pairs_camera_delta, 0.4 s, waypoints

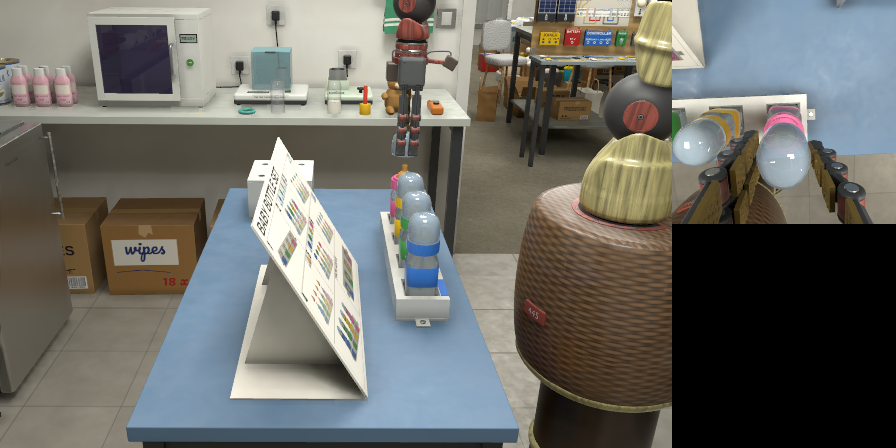R 145 -171 1352, -2 92 39, 0 -39 92, 48. Base. Camera 578, 1 -92 -39

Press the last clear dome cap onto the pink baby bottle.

position x=+1 y=+3 z=+2 rotation rx=-0.1 ry=+0.1 rz=-0.3 grip=-8 | base forward=+0 left=+0 turn_left=+0.0
